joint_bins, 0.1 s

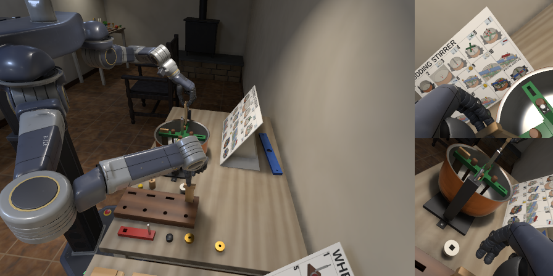R joints 62 77 -97 92 108 -61 -57, 452 -186 153, 0 0 -100, 18 98 0, 33, tips 15 23 125, 24 70 126, 7 70 126, -9 41 66, -21 39 59. L joints 69 78 -83 126 56 -77 47, 432 211 245, 1 2 -100, -99 14 0, 8, tips 15 -35 125, 24 -57 126, 6 -58 126, -10 -43 56, -22 -42 50. Torso joints 631. Base. Camera 441 -714 696, 9 81 -57, 100 -7 7

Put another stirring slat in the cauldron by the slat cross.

128 128 128 128 128 128 128 86 128 128 128 128 128 128 128 128 128 128 128 128 128 128 128 129 126 126 128 126 130 127 0 128 128 128 128 128 128 128 128 128 128 128 128 128 128 128 128 128 128 128
